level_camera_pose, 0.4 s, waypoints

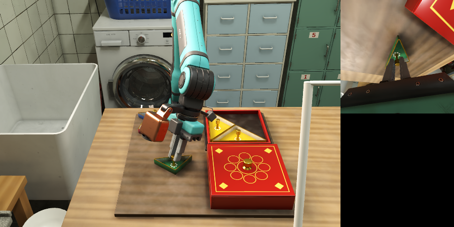R -8 655 783, -29 92 -25, 64 -1 -77, 13. Camera 705, -2 54 84, 100 3 0
R498664446471592475564499423013

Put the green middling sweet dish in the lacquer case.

R498661446471592475564499423000
